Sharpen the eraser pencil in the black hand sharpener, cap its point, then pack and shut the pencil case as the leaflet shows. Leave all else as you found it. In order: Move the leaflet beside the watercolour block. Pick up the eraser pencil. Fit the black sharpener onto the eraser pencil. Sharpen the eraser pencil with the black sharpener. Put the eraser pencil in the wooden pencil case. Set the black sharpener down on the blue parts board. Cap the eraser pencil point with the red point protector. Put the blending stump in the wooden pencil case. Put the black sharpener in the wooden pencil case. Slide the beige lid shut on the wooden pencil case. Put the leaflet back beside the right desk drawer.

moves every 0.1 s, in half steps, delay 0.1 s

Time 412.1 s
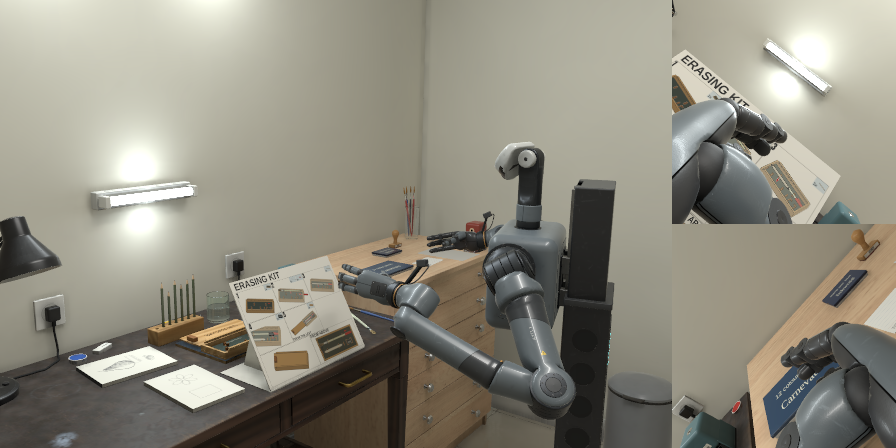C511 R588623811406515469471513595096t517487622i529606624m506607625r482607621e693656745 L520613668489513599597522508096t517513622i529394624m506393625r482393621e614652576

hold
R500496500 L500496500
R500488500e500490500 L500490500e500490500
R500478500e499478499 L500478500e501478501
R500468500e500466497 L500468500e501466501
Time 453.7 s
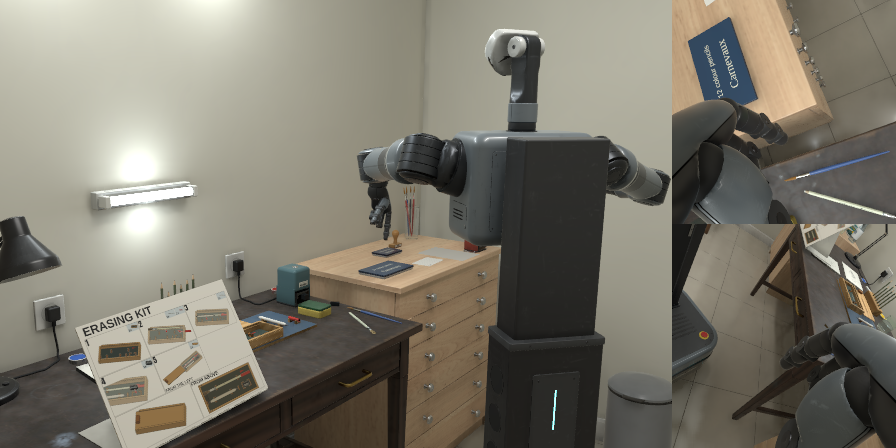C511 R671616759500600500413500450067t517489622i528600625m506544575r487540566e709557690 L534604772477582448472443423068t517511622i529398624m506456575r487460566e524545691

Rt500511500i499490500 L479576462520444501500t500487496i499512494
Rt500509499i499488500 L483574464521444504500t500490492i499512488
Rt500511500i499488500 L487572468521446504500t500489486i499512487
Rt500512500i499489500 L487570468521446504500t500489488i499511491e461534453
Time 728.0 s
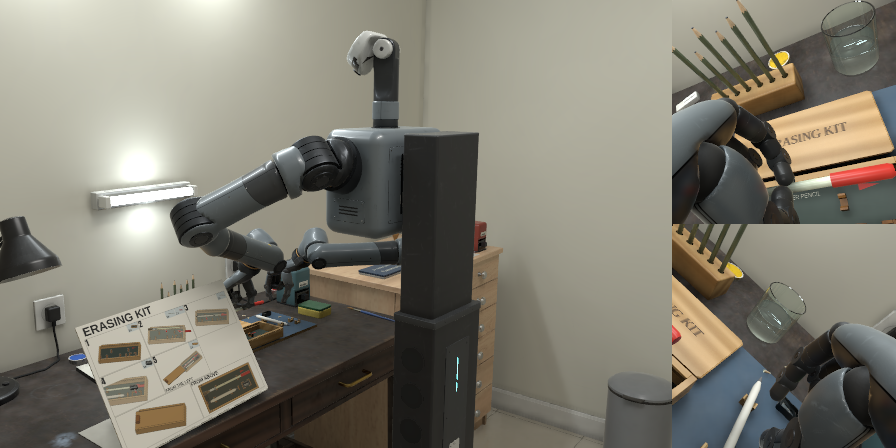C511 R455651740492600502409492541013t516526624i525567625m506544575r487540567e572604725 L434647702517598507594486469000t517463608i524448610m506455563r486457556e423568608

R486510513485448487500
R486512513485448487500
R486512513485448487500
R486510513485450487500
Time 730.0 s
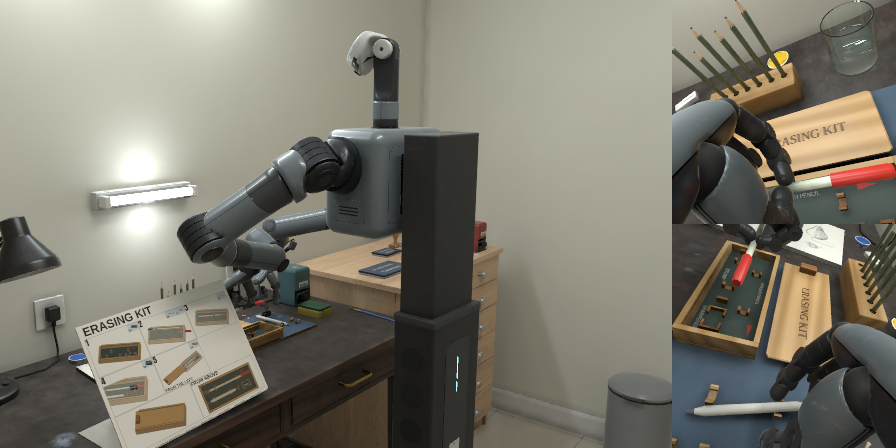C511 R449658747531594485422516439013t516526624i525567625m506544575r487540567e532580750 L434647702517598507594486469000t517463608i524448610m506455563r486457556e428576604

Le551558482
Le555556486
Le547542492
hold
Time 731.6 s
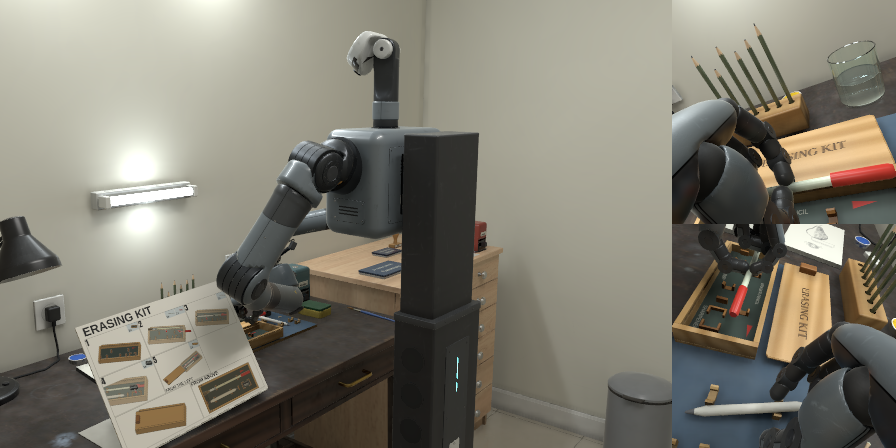C511 R449658747531594485422516439013t516526624i525567625m506544575r487540567e532580750 L434657703485593532592525471000t517463608i524448610m506455563r486457556e450596594

L500524500503500503500
L500518500
L500510500
hold
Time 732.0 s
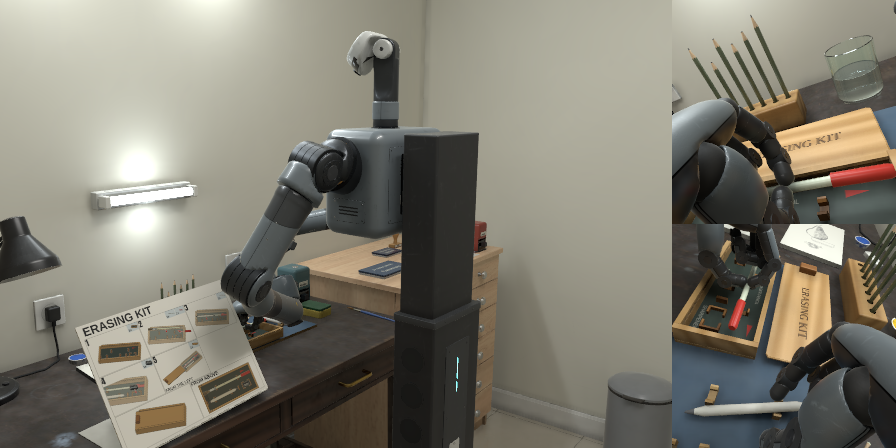C511 R449658747531594485422516439013t516526624i525567625m506544575r487540567e532580750 L434662704482592534592528471000t517463608i524448610m506455563r486457556e453597595

hold
L500500500
L498504501
L498508501501502502500
L498510501
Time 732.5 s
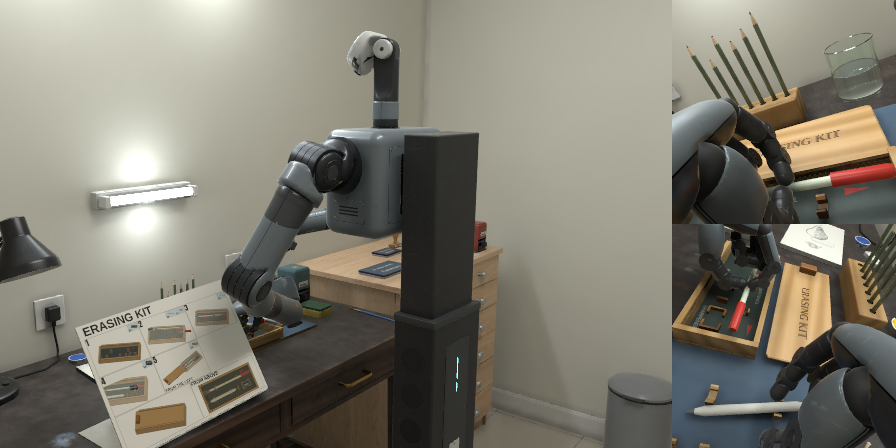C511 R449658747531594485422516439013t516526624i525567625m506544575r487540567e532580750 L434662704482592535591528471000t517463608i524448610m506455563r486457556e453598595

L498512501e494498507
L500510500498500501500
L500508500
L501508502
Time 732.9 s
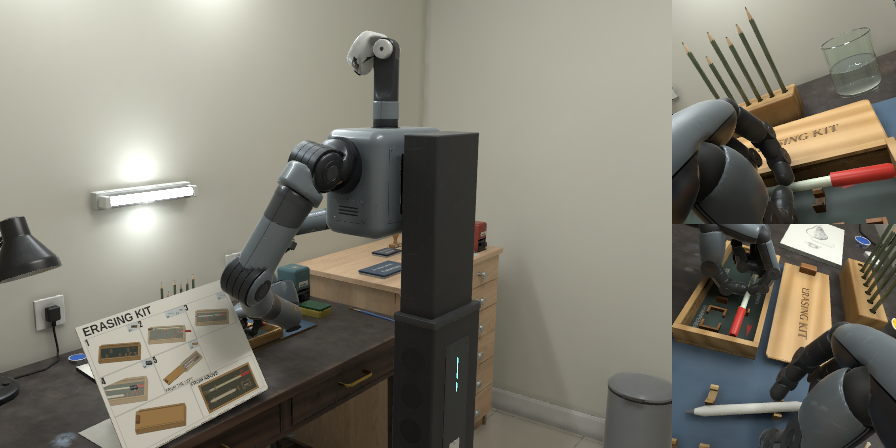C511 R449658747531594485422516439013t516526624i525567625m506544575r487540567e532580750 L434665704482592534591529470000t517463608i524448610m506455563r486457556e452597596

L502506504
L504502505
hold
hold
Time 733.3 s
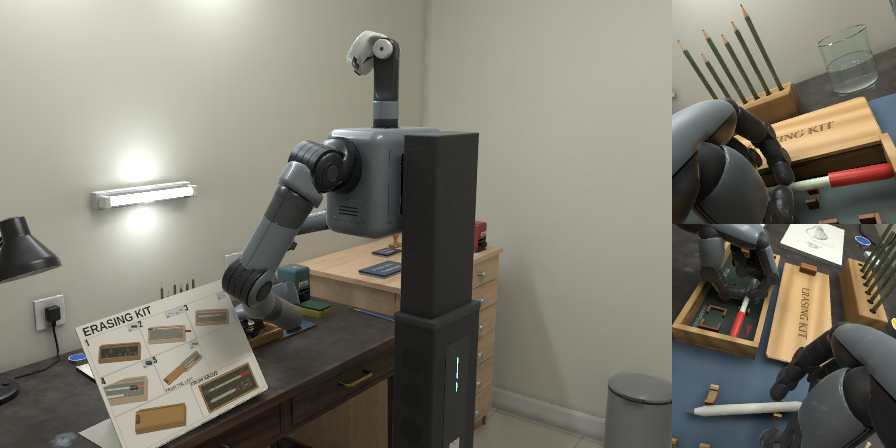C511 R449658747531594485422516439013t516526624i525567625m506544575r487540567e532580750 L434666705482592534591529470000t517463608i524448610m506455563r486457556e453598597

L500500500
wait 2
L503500501
L503500503
hold
L501500502
hold
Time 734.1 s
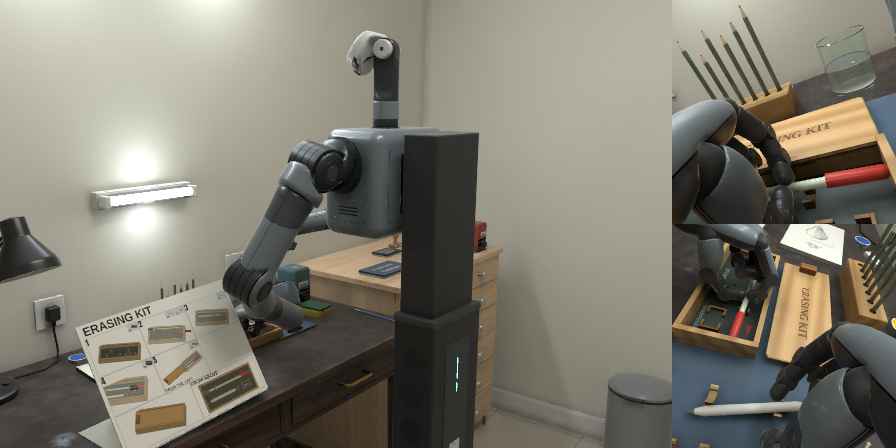C511 R449658747531594485422516439013t516526624i525567625m506544575r487540567e532580750 L435666705482592534591529470000t517463608i524448610m506455563r486457556e453598598

hold
L500500500
L499504498502500499500
L498508496
L500500500
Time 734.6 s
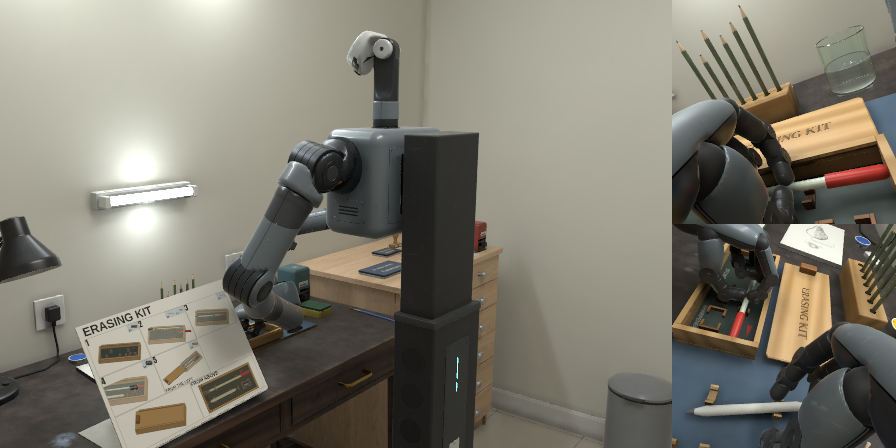C511 R449658747531594485422516439013t516526624i525567625m506544575r487540567e532580750 L434666705482592535591529471000t517463608i524448610m506455563r486457556e453598598

L499500498
hold
hold
hold
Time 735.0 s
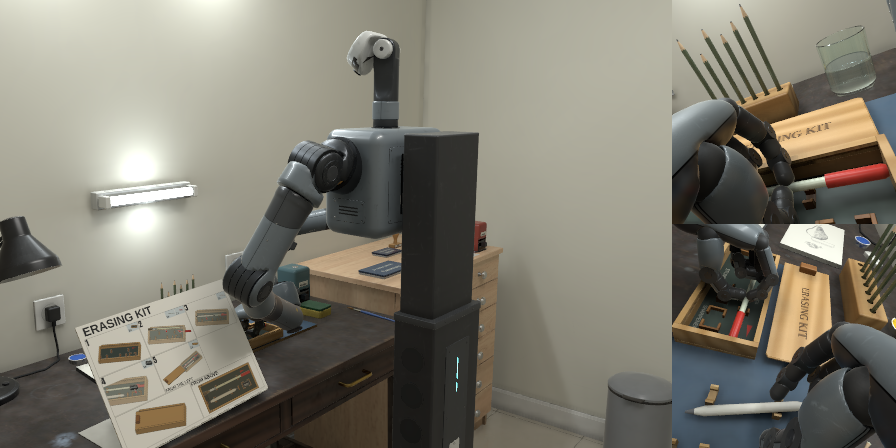C511 R449658747531594485422516439013t516526624i525567625m506544575r487540567e532580750 L434666705482592535591529471000t517463608i524448610m506455563r486457556e453598598

L500500500
L500500500
L499498498
L499496498500498500500t506483492i499521479
Lt502493497i499509493
Lt500501500i500499500
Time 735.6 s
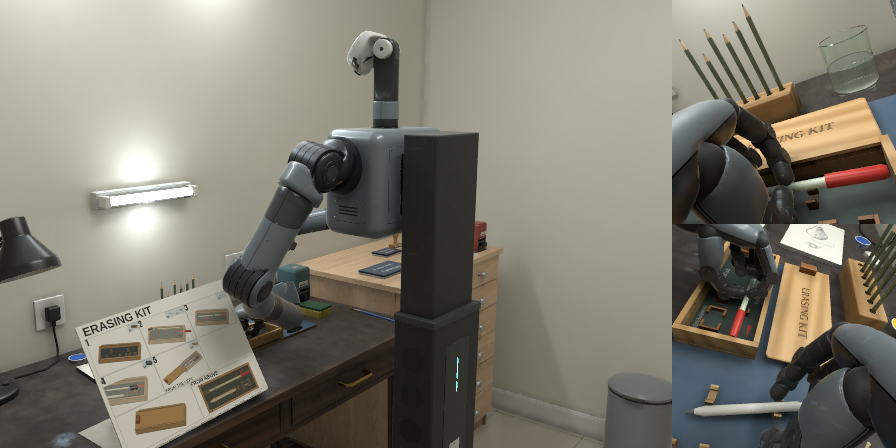C511 R449658747531594485422516439013t516526624i525567625m506544575r487540567e532580750 L434666705482592534591529471000t517463608i524448610m506455563r486457556e453598597

hold
Lt500502500i500498500
Lt500503500i500498500
Lt500505500i500494500m500500501r500501501
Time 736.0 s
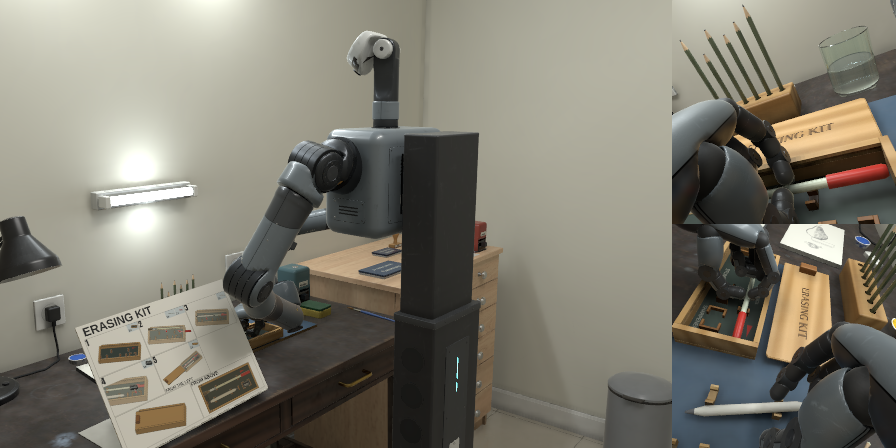C511 R449658747531594485422516439013t516526624i525567625m506544575r487540567e532580750 L434666705482592534591529471000t517465608i524447610m506455563r486457556e453598597

Lt501506499i501491499m500501505r500501505
Lt501503499m500502507r500503506
Lt500500499m500501508r500502507
Lt500499500i500499500m500500506r500501505
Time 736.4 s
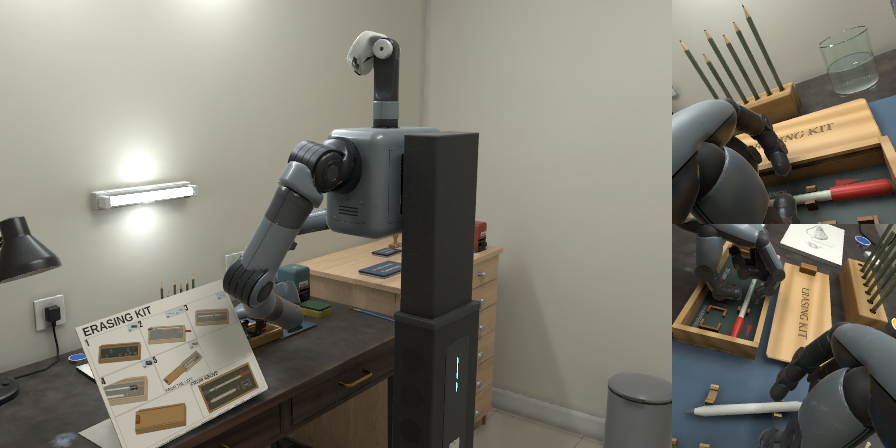C511 R449658747531594485422516439013t516526624i525567625m506544575r487540567e532580750 L434666705482592534591529471007t517470608i525438609m506457569r487459562e453598597

Lm500500504
Lr500500502
Lm500500501
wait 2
R502508490 L500492500m500500501
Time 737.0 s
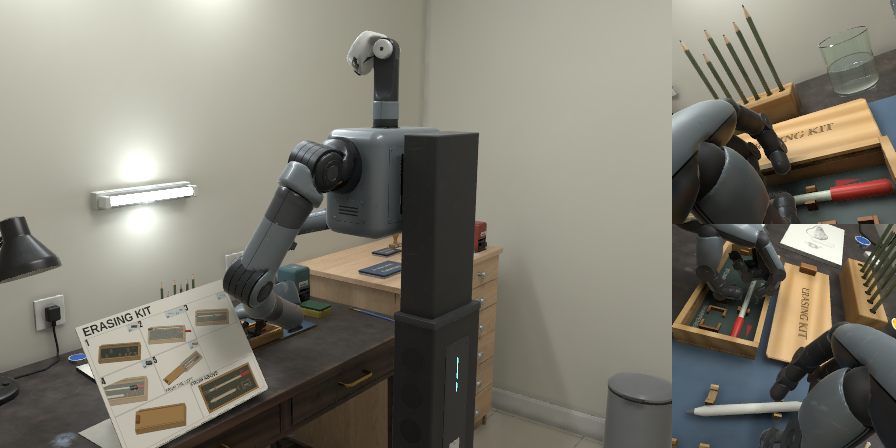C511 R449658747531594485422516439013t516526624i525567625m506544575r487540567e532580750 L434666705482592534591529471006t517469608i525437609m506456574r487460566e453598597

R505518478500498500500 L500482500
R507528473500496500500 L500466500
R506534475 L499448498497502499500t500503500i500498500
R504528485 L495438498488510499500t500507501i501494500e470478487
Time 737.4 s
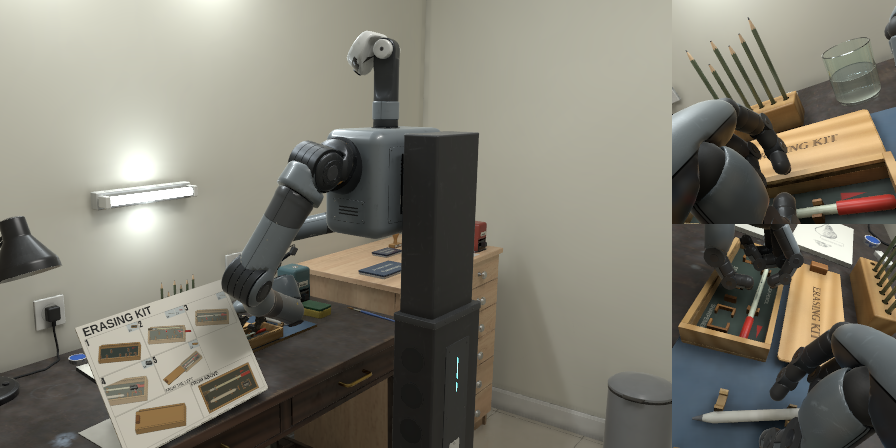C511 R450662743531594485424516437013t516526624i525567625m506544575r487540567e532582749 L434660705482592534591529471006t517469608i525437609m506457575r487460567e453598596

R502514495 L489434496475518498500e455466492
L483432497463526497500t500504500e445458500
R498502501 L481436496458534495500e440450507
L479444492457538493500i500499500e437444511
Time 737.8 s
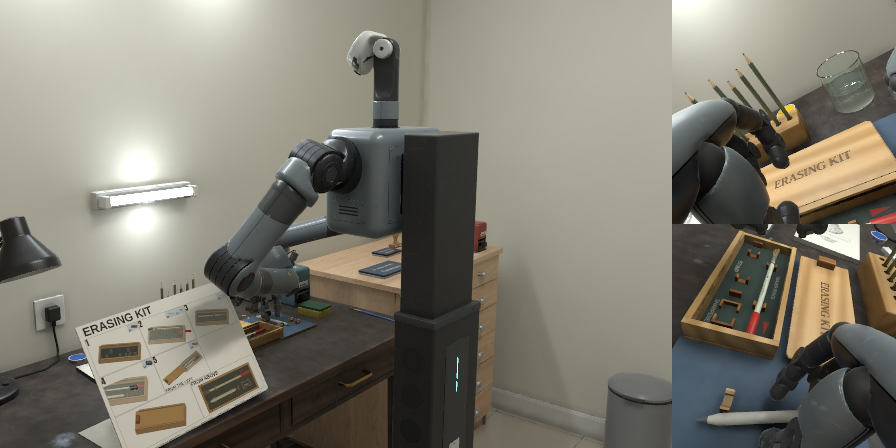C511 R450665741531594485424516437013t516526624i525567625m506544575r487540567e531583747 L432646703488598517586519452016t517476608i526432609m506457575r487460567e444591594

L477452493459540492500
L473464494464544488500
L469476494467546486500
L468486492471546484500
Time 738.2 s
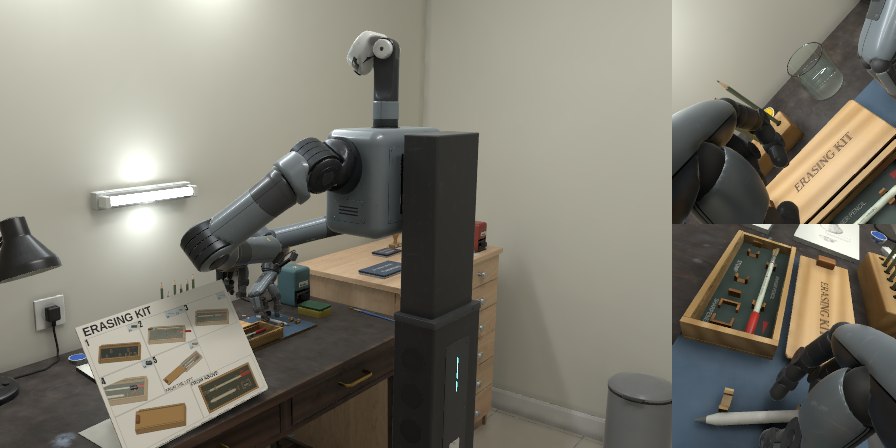C511 R450665741531594485424516437013t516526624i525567625m506544575r487540567e531583747 L427637701496599491566496425016t517476608i526431609m506457575r487460567e431578597

L466492493473548484500
L464498494478550481500
L464504492483550481500
L460508489490552483500
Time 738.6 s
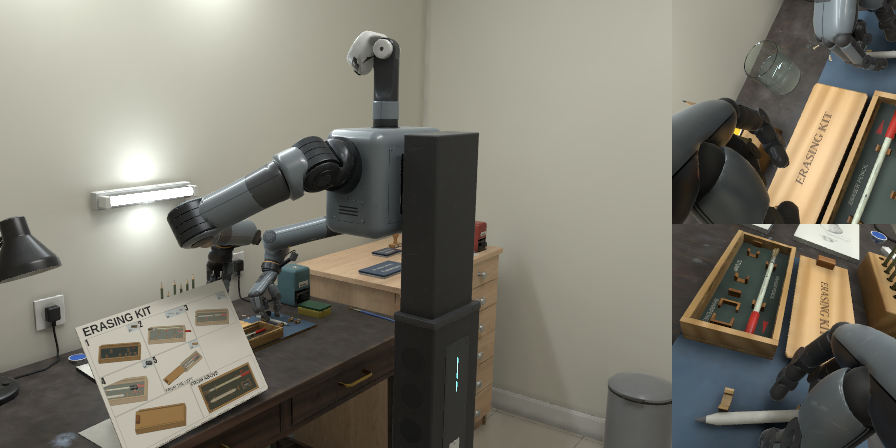C511 R450665742531594485424516438013t516526624i525567625m506544575r487540567e531583747 L420635699500596473532474409016t517476608i526431609m506457575r487460567e424567600

L458514488496552482500
L455520487503552481500
L454524485507554482500
L454530485512554484500
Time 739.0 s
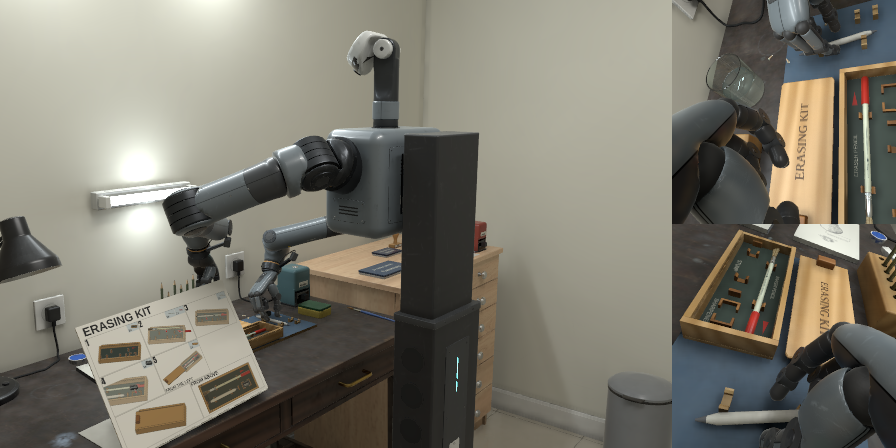C511 R450665741531594485424516438013t516526624i525567625m506544575r487540567e531583747 L410639696501596471490471405016t517476608i526431609m506457575r487460567e420561602

L455536487518552487500
L458546484526550490500
L459550481531546495500
L467544484530536498500
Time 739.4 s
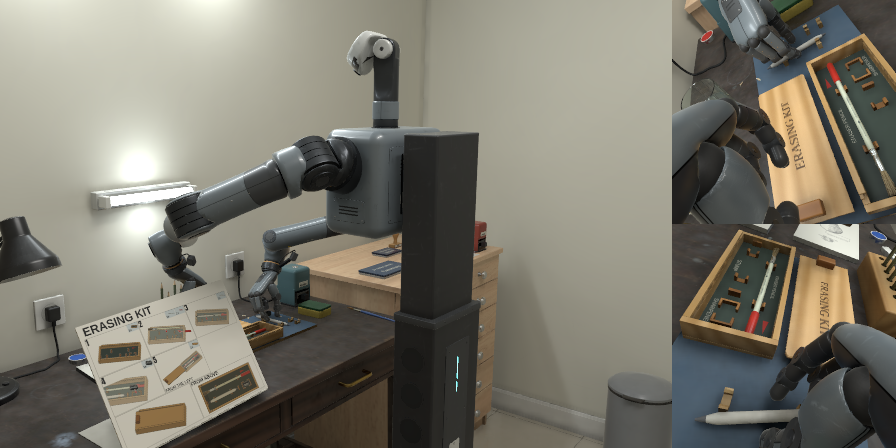C511 R450665742531594485424516438013t516526624i525567625m506544575r487540567e531583747 L400648693501599486453488413016t517476608i526431609m506457575r487460567e421564606

L476534491522526499500
L487520495512516501500
hold
hold
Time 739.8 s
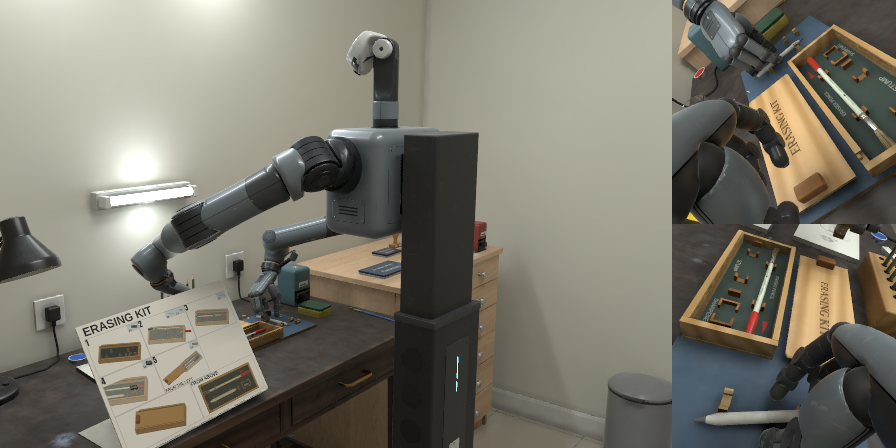C511 R450665742531594485424516438013t516526624i525567625m506544575r487540567e531583747 L395654692500600500439500421016t517476608i526431609m506457575r487460567e423570609

L500498500500500500500
hold
L500500500
hold
R502504499
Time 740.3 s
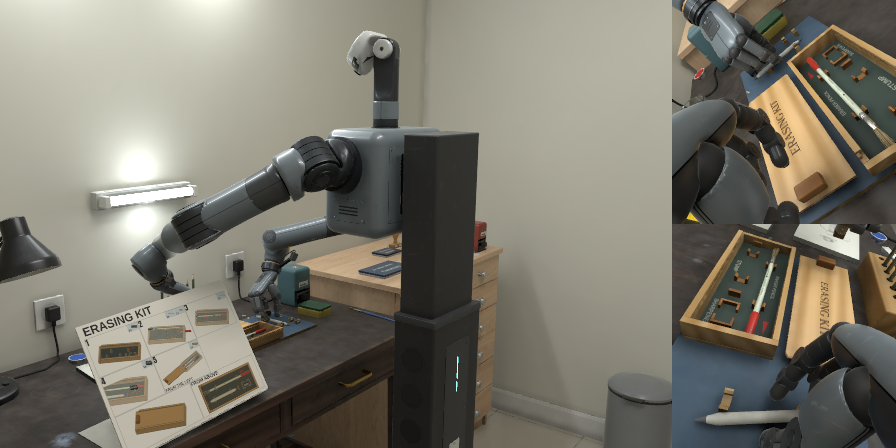C511 R450665741531594485424516438013t516526624i525567625m506544575r487540567e531583747 L395654692500600500438500421016t517476608i526431609m506457575r487460567e423570609

R502508499
R500510500
R500510500
R500510500
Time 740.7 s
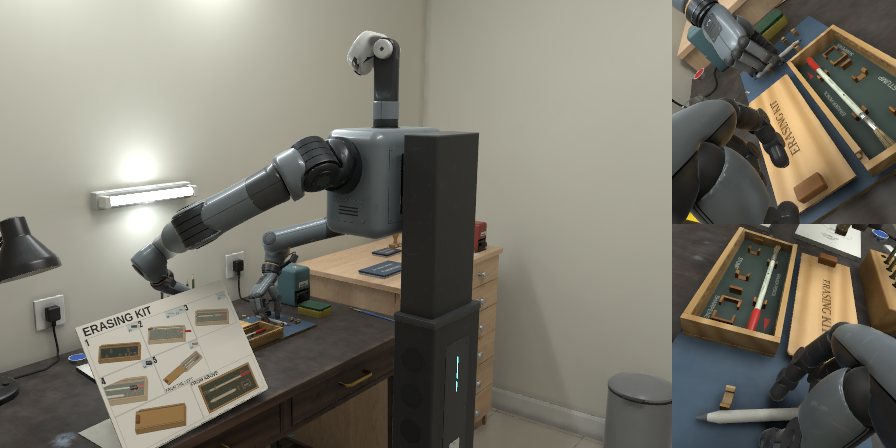C511 R450667741531594485424516437013t516526624i525567625m506544575r487540567e531583746 L395654692500600500438500421016t517476608i526431609m506457575r487460567e423570609

R500510500
R501498502
hold
hold
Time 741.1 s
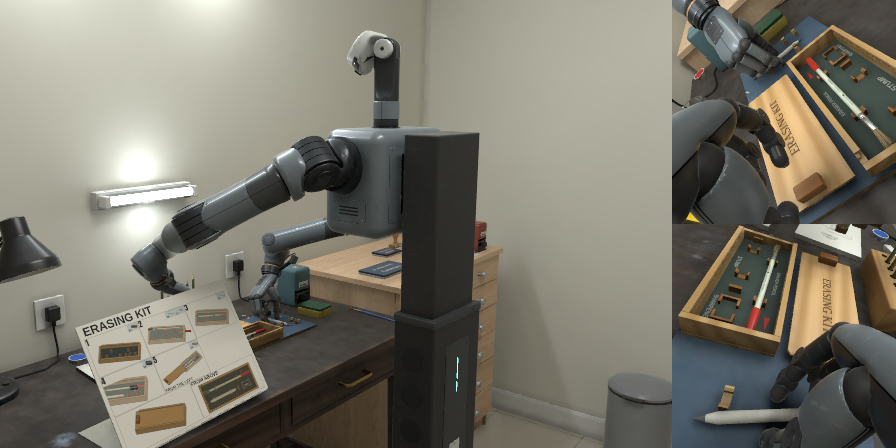C511 R450667741531594485424515437012t516526624i525566625m506544575r487540567e530583746 L396654692500600500438500421016t517476608i526431609m506457575r487460567e423570609

hold
R502500499
hold
hold
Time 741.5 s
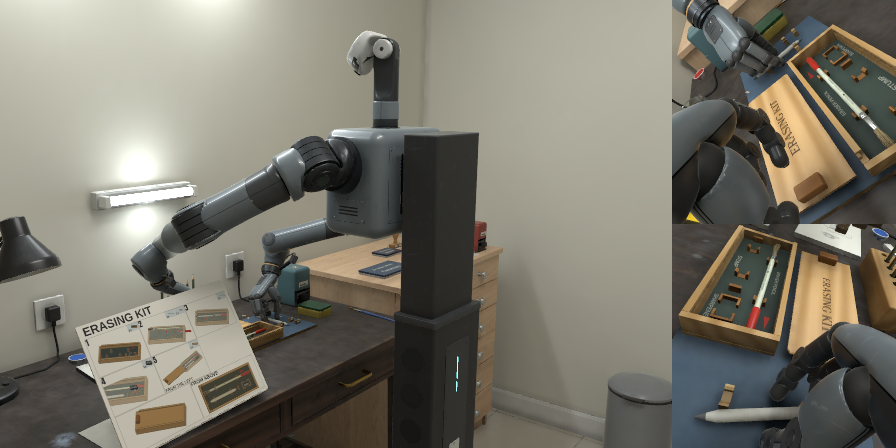C511 R450667741531594485424516437013t516526624i525566625m506544575r487540567e530583746 L395654692500600500438500421016t517476608i526431609m506457575r487460567e423570609

hold
R500498500t500506500i499495500
hold
Rt500506500i499494500
Rt500505500i499494500
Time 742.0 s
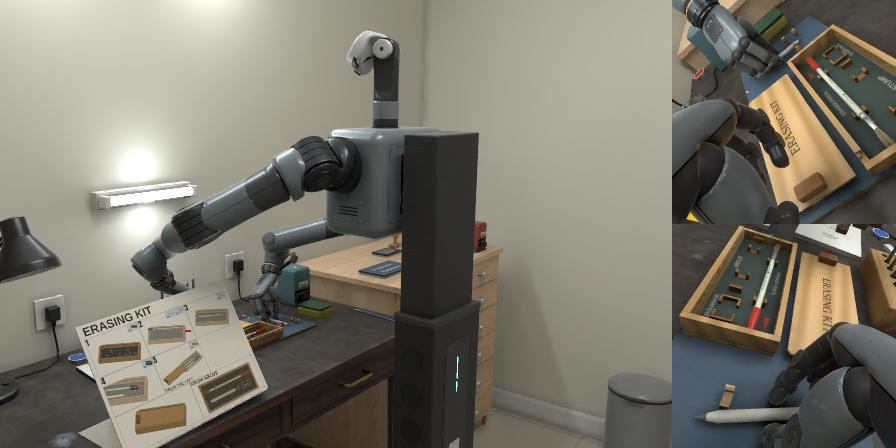C511 R450667741531594485424516437006t517531624i525562625m506544575r487540567e530583746 L395654692500600500438500421016t517476608i526431609m506457575r487460567e423570609

Rt500505500i499494500
Rt500505500i499494500
Rt500505500i500499500
Rt501501500i500496499
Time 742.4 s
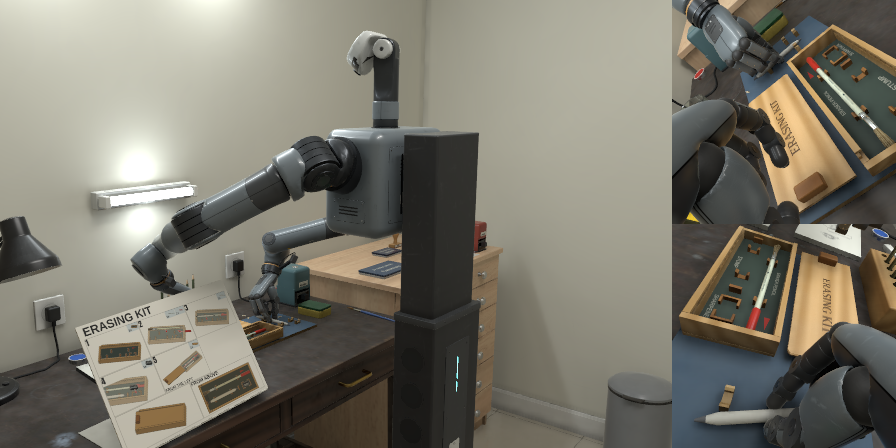C511 R450667741531594485424516437000t516536624i524557626m506544575r487540567e530583746 L395654692500600500438500421016t517476608i526431609m506457575r487460567e423570609

Rt501505498i499492497m500500499r500500499
Rt501506497i499490496m500500497r500500497
Rt500505498i499493497
Rm500500497r500500497
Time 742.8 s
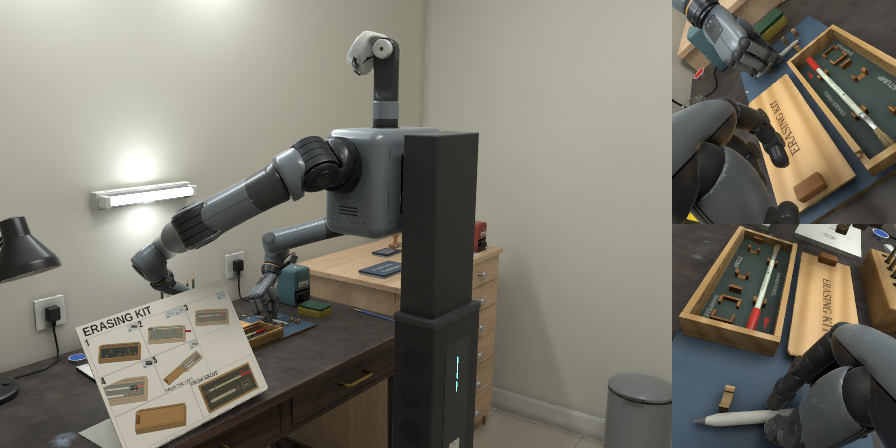C511 R450667741531594485424516437000t516536623i524556625m506544573r487540565e530583746 L395654692500600500438500421016t517476608i526431609m506457575r487460567e423570609

Rt501505499m500500497r500500497
Rt501504499i499495499m500500497
Rm500500497r500501498
R500496500
